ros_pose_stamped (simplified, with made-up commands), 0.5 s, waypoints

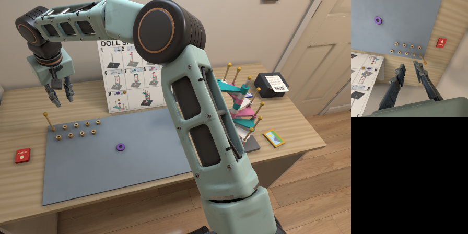R 669 186 197, 16 5 -99, -24 97 1, 30. Base. Camera 62 152 770, 52 -37 -77, -47 -88 10
pose: {position: {x: 0.6691, y: 0.1858, z: 0.1973}, orientation: {x: -0.118, y: 0.989, z: 0.014, w: 0.085}}
gripper: {position: 0.0298}
base: {forward: 0.0000, left: 0.0000, turn_left: 0.000}

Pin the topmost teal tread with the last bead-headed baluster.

pose: {position: {x: 0.7046, y: 0.2596, z: 0.1579}, orientation: {x: -0.162, y: 0.982, z: 0.017, w: 0.100}}
base: {forward: -0.0001, left: 0.0000, turn_left: 0.000}
